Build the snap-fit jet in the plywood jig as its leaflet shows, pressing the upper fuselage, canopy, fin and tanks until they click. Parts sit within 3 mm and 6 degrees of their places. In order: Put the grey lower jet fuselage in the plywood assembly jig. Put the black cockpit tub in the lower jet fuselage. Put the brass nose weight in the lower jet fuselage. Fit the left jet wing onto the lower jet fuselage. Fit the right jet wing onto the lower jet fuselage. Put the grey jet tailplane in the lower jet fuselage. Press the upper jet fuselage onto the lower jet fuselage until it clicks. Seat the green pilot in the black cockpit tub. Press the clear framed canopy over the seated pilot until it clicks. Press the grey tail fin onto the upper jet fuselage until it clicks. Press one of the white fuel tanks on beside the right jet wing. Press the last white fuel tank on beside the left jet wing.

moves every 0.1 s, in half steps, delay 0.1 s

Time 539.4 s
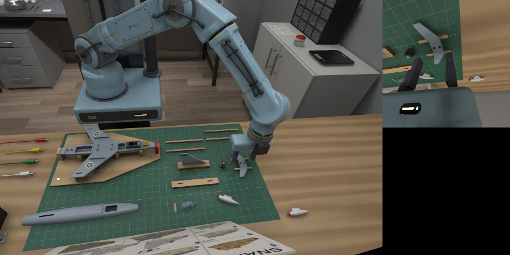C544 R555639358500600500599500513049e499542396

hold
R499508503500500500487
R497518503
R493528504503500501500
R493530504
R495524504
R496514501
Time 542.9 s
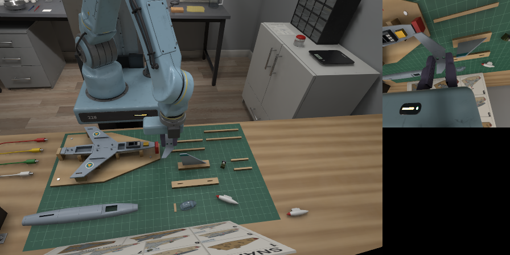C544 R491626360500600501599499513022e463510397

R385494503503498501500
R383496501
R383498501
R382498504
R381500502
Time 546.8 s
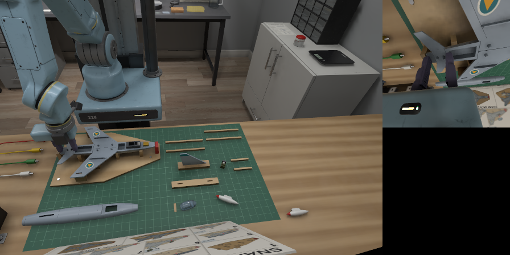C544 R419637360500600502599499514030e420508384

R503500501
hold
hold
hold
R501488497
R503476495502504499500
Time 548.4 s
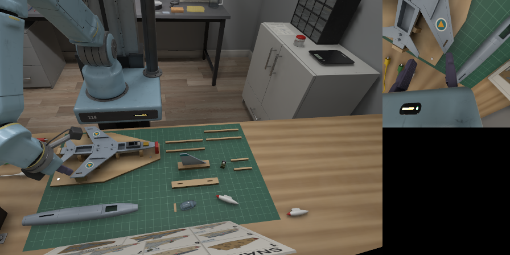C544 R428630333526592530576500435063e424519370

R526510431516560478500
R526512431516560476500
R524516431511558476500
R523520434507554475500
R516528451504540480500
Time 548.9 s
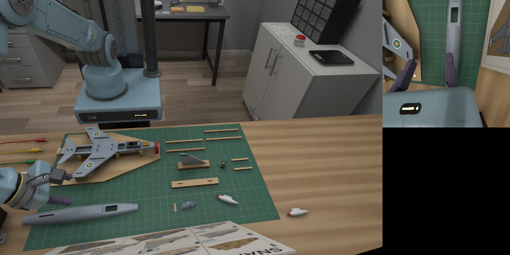C544 R436634313561577517526501404063e416534358

R512534465502528487500
R507530481500514494500
R503518495
hold
hold
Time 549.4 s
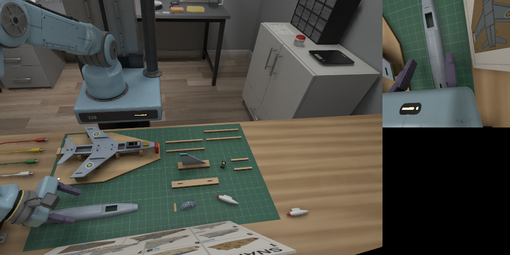C544 R438640308568573510514501401063e414540354

hold
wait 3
R505508503500500500487
R510516505
R513524507e512512492
R513528507
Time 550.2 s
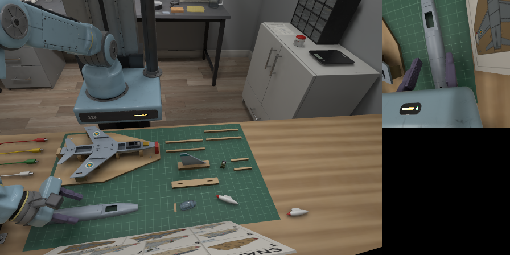C544 R439642308568573510514501401050e414540353

R509522508
R503512503
hold
R500502500
R501500502498500501460
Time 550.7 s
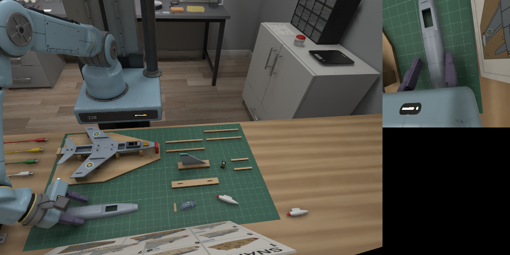C544 R440646310568573510514501401050e415543352

R500500500498500501460
R500500500500500500460
R500500500500500500460
R500500500500500500490
R500500500500500500490
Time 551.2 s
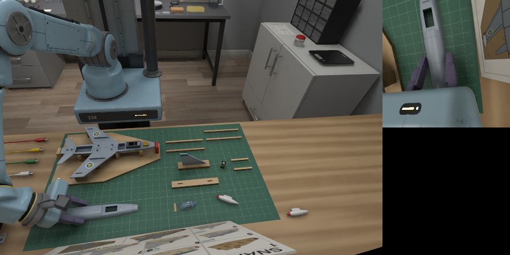C544 R441646310568573509514500401037e415543352

R500500500500500500490
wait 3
R500488500
R499474504
R501460529
R505450557
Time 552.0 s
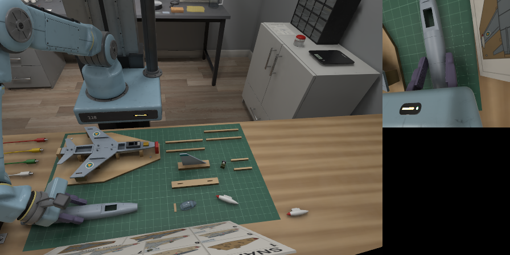C544 R440642311568573509514500401036e416538355

R510446585501500497500
R513450601
R512454612
R513460613
R515470613502500499500
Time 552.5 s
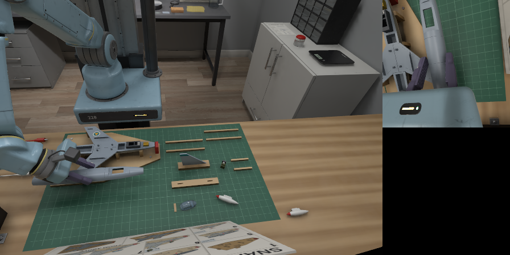C544 R443630333568572509513500401036e416522368

R515482606
R512502584
R508520558
R503522530502500499500
R499516511
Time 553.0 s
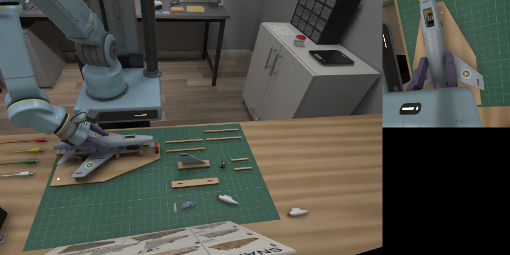C544 R446628357569572509513500401036e416514377

hold
R500504500
hold
hold
hold
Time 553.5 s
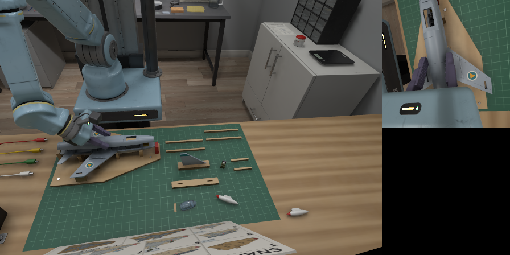C544 R446630359569572510513501401036e416515376

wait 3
R502504499
R502506499
R502506499499502503500
R500506500
R500508500
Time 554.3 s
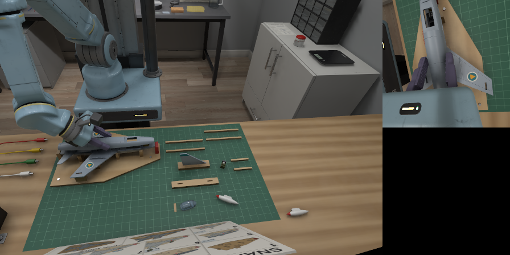C544 R447632359568573509512500401036e416515375

R499508498
R500506500
R500504500
R500504500
R500506500
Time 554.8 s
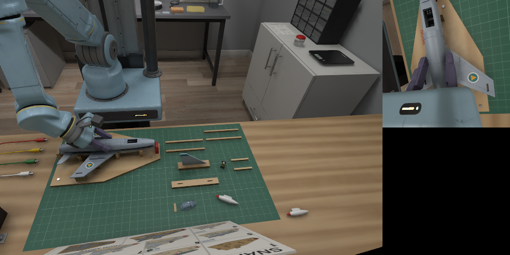C544 R447633359568573508512500401036e416517373

R500510500
R500510500
R500508500
hold
R500500500
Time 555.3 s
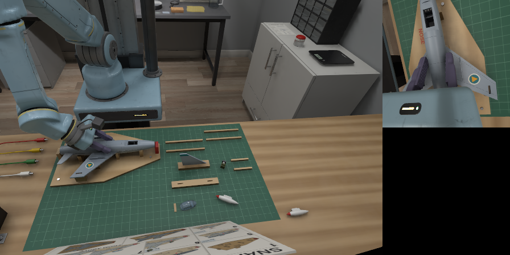C544 R447635359568573509512500401036e415518372

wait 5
R500504500
R500506500
R500510500
R500512500
R500514500
hold
R500510500
R500508500
R500504500
R500500500
hold
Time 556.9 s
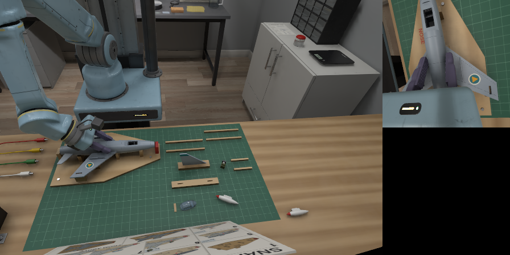C544 R447635359569572509512501401036e415519371

hold
R500500500500500500510
R500500500500500500508
hold
hold
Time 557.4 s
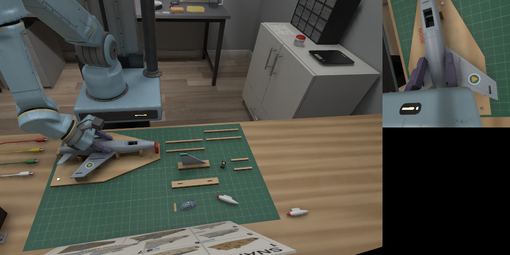C544 R447635358568573509512500401044e415519371

hold
R501500497
hold
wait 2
R500490500
R504476499500498500500
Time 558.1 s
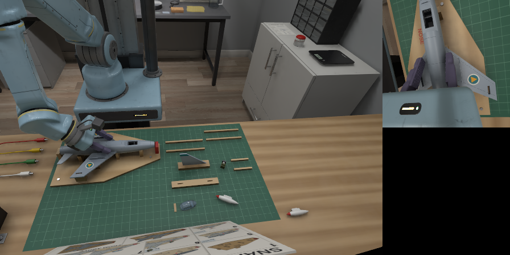C544 R447635358568573509512500401045e415519371

R523458499500494500500
R545448496500488500500
R577456497500476500500
R599470496499466498493
R610484495499462498500
